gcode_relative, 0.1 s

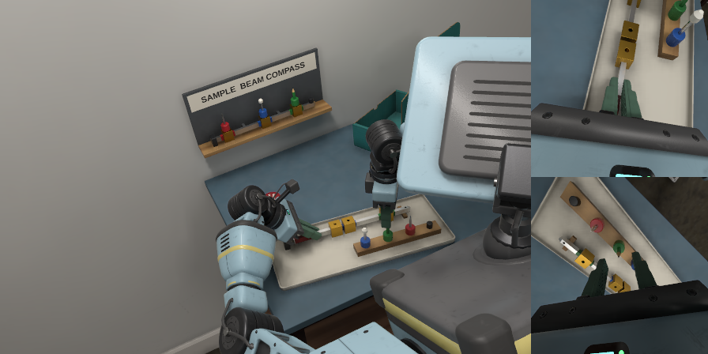R 512 -52 99, 1 0 -100, -77 64 -1, 39. L 617 90 25, -11 -68 -73, -98 17 -1, 7. Base. Camera -177 389 898, 76 -20 -62, -38 -91 -17

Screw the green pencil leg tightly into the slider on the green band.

T1 G91 G1 X0.0 Y0.1 Z-4.2
T2 G91 G1 X0.0 Y0.0 Z0.0 A0.0 B0.0 C0.0 S0.1
